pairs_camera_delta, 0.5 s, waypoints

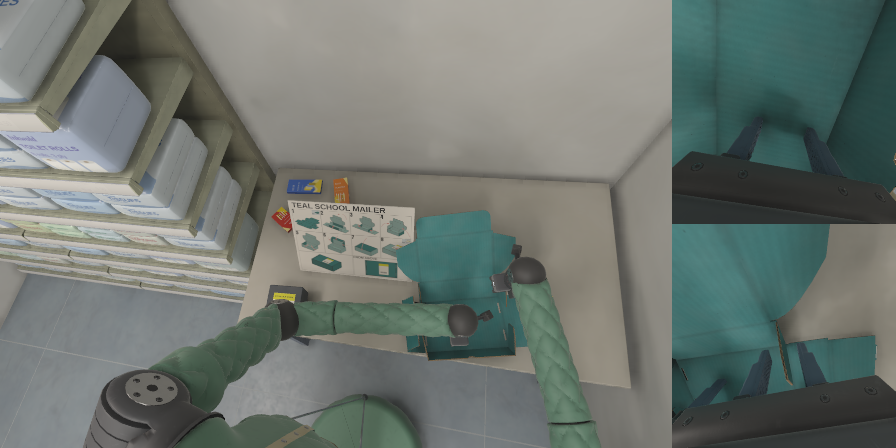R 510 192 1201, 12 31 94, 99 -14 -8, 36. L 371 331 1236, 19 35 92, 3 93 -36, 58. Base. Camera 1325, -19 -41 -89

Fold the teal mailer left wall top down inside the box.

R: position x=+0 y=-1 z=+1 rotation rx=+0.2 ry=+0.2 rz=+0.0 | L: position x=+0 y=+3 z=+6 rotation rx=-0.1 ry=-0.1 rz=-0.6 grip=+1 | base forward=+0 left=+0 turn_left=+0.0
